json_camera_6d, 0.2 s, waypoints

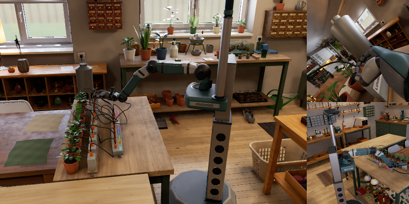R -466 -55 2125, -94 18 -28, -33 -40 86, 0, tips 17 36 106, 19 51 108, 6 45 63. Base. Camera 909, 1 -92 -39
{"arm": {"position": [-0.466, -0.055, 2.125], "rotation": [-0.045, -0.900, -0.434, -0.329, -0.397, 0.857], "gripper": 0.000, "thumb": [0.017, 0.036, 0.106], "index": [0.019, 0.051, 0.108], "middle": [0.006, 0.045, 0.063]}, "base": [0.000, 0.000, 0.000]}

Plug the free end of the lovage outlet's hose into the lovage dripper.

{"arm": {"position": [-0.459, -0.051, 2.128], "rotation": [-0.053, -0.899, -0.434, -0.329, -0.394, 0.858], "gripper": 0.000, "thumb": [0.019, 0.050, 0.098], "index": [0.022, 0.039, 0.099], "middle": [0.006, 0.045, 0.062]}, "base": [0.000, 0.000, 0.000]}
